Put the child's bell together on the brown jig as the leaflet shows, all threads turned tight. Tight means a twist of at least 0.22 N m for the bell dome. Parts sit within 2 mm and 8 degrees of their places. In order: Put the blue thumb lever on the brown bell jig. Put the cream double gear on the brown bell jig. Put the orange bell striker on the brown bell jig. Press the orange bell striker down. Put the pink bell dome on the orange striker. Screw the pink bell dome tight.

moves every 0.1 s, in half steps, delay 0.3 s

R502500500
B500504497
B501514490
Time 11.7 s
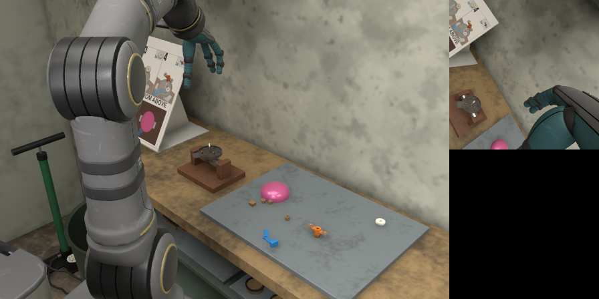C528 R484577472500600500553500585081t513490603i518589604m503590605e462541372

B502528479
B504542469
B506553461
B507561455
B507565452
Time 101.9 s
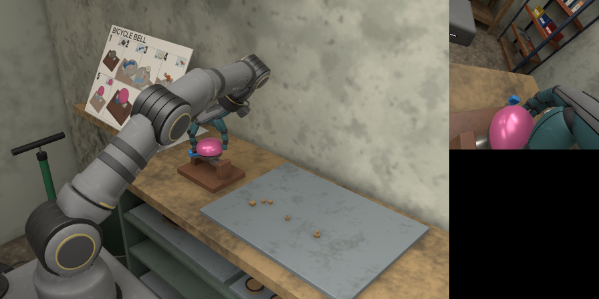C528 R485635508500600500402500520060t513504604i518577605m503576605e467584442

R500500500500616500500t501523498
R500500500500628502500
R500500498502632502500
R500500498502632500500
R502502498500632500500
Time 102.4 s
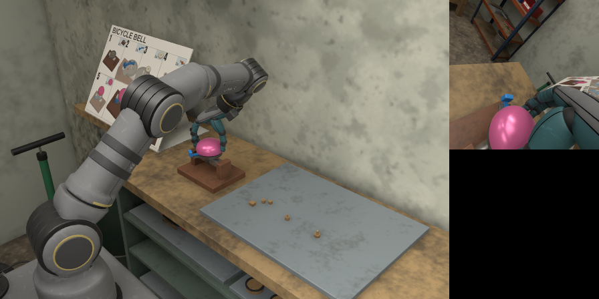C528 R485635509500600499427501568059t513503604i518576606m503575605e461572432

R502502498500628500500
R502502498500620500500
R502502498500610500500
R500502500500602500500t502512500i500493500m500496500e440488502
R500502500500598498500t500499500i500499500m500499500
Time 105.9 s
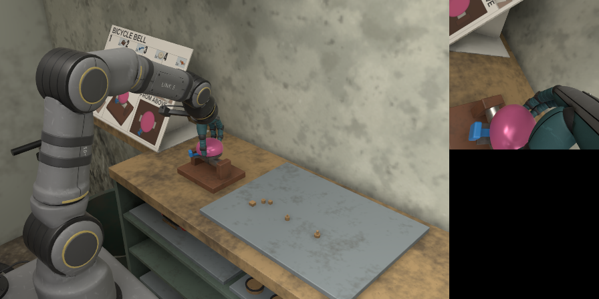C528 R485635508499600499555501584061t512503604i518577605m503576605e435559423

R502500498500424498500t501495500i500504500m500504500
R504498498500406500500m501505500e548504484
R502496502502400500500t501497500
R502496504502390500500m501501500
R502496504504380502500
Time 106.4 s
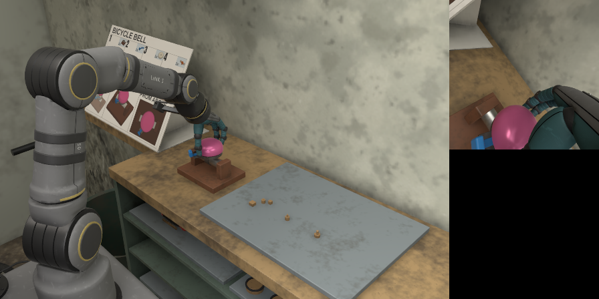C528 R484635508500600499549501587069t512499604i518580605m502580605e436559423

R502496502504372502500
R502496502504368502500t500501500i500499500
R500498500502366502500
R500500500500366502500t500503500i500496500m500497500
R502502498500368502500t500506500i500493500m500495500
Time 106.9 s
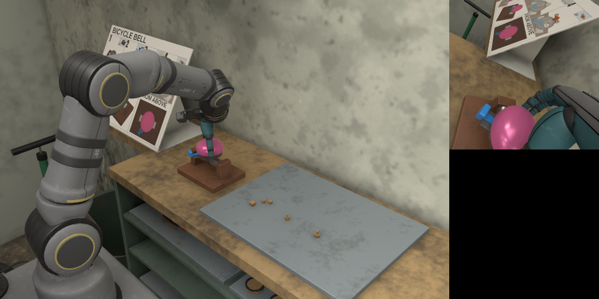C528 R485635509501600499471501596072t512497604i518582605m504582605e451564427

R502502498500374502500t500506500i500493500m500495500
R502502498500408500500t500501500i500494500m500495500
R502502498498448500500t500499500i500498500m500495500
Rt500506501i500495501m500499500
Rt500515500i500490500m500498500
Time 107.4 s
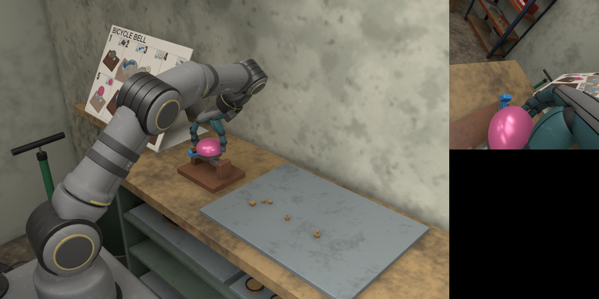C528 R485635509500600501406499534063t513501604i518576605m504577605e466581440

Rt501523499i500485500m500495500
Rt501524498i500483499m500494499
R500500498500518500500m500493499
R500500498500556500500
R500498498500596500500
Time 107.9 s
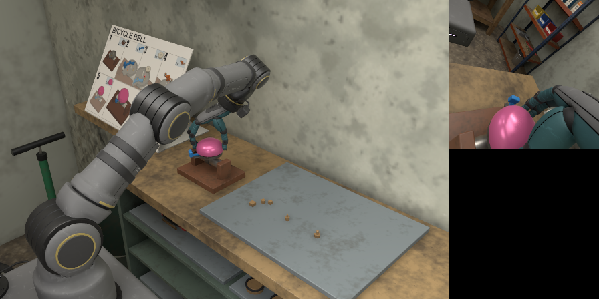C528 R485635509500600500402500521060t513503604i518575605m503575605e467584442

R500498498500620500500
R500500498500630500500
R502500498500632500500
R502500498500632500500
R502500498500632500500t505523498i499484499m500494500
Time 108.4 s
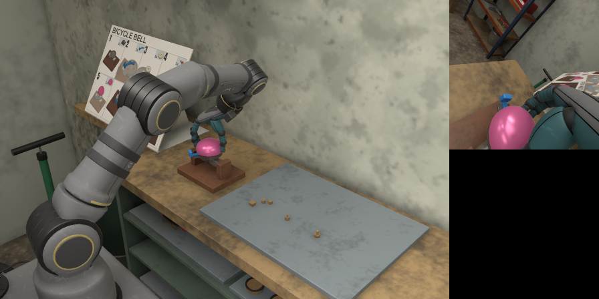C528 R485635509500600500424500565059t511503604i518575605m504575605e459570431

R500500498500628500500
R500500498500620500500
R500502498500610500500t503519499i499486500m500494500
R498502498500602500500t501507500i500494500m500497500e442490504
R498500500500598498500t499499500i500499500m500499500
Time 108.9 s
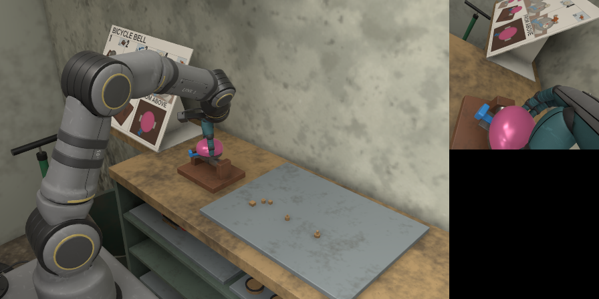C528 R485635508500600499507501600059t512504604i518575605m504575605e442560423

R498500500500584498500t499498500i501500500m500501500e457500519
R500500500502532498500t500497500i500501500m500501500
R502500500500472498500t500497500i500501500m500501500
R504500498500428500500t500495500i499504500m500503500e532500485
R502498500500408500500i499504500m500505500
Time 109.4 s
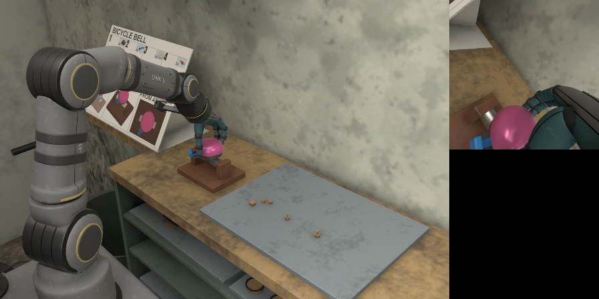C528 R484635508499600500568501573063t512502604i519578605m504578605e432559424

R502496500502400500500t501498500i499503501m500503500e558508492
R502494502504388500500i500501501
R502496504504380500500i500499500m500499500
R502496504504372502500i500498500
R500498502502368502500
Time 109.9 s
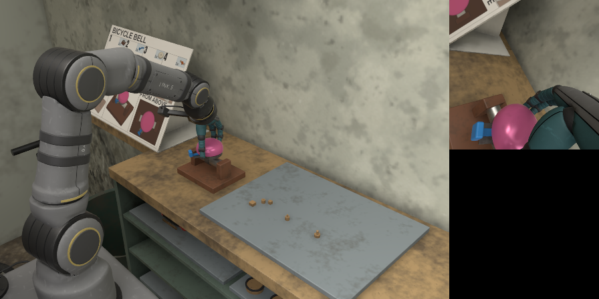C528 R485635508500600498517501599073t512497604i517583605m504582605e441560423

R500498500502368502500
R502500498500368502500t500502500i500498500m500498500
R502500498500368502500t500506500i500494500m500495500
R502500498500370500500m500495500
R502502498500402500500t500506500i500494500m500495500
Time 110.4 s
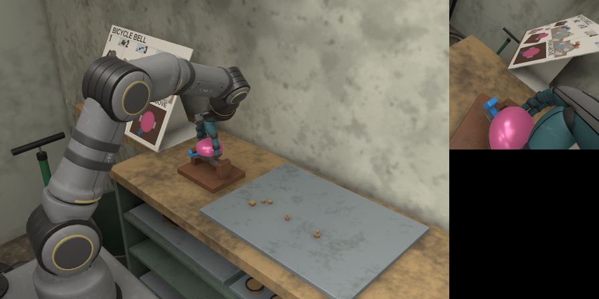C528 R484635509500600500432500574071t513498604i518581605m504581605e458570431

R500502498498444500500t499500500i500499500m500495500
R500502498498478500500t500506500i500496500m500498500
Rt500515500i500490500m500497500
Rt501523499i500485500m500494500
Rt501523499
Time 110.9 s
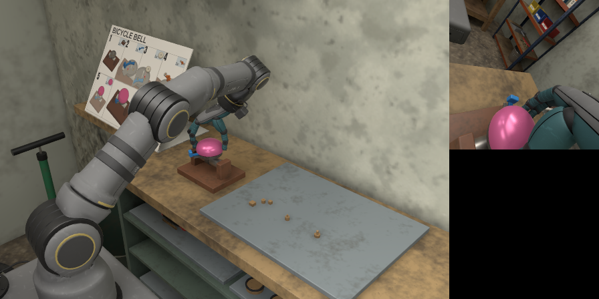C528 R485635509500600501402500521062t513501604i517576605m504576605e467583442

R500500498500510500500t501523498i500484499m500492499
R500500500500536500500
R500502500500562500500
R502502498500580500500t503523498
R502502498500584500500
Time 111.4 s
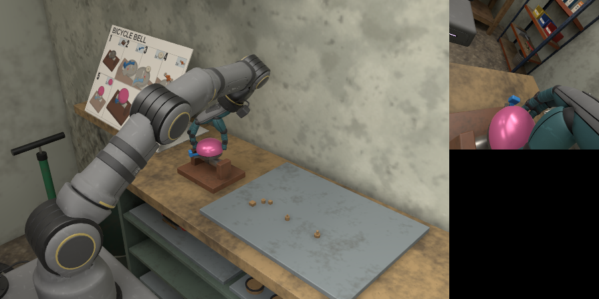C528 R485635509500600500403500525059t512503604i518574605m503575605e466582441

R502502498500578502500
R502502498500570502500
R502502498500564502500
R502502498500562500500
R500502498500562500500
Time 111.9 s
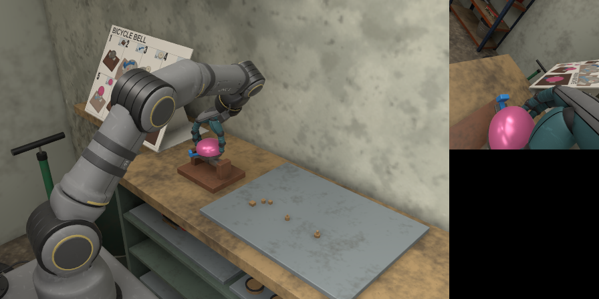C528 R485635509500600500430500572058t511503604i518574605m503574605e459570431

R500502498500562500500
R500502498500562500500t504523498i498485499
R500502498500562500500
R500502500500562500500
R502502500500562500500t506523498
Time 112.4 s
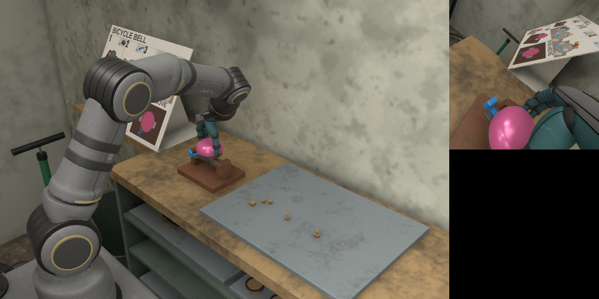C528 R485635509500600500467500595058t511504604i518574605m503575605e451564426

R502502500500562500500
R502502500500556500500
R502500500500494500500t509523498
hold
hold
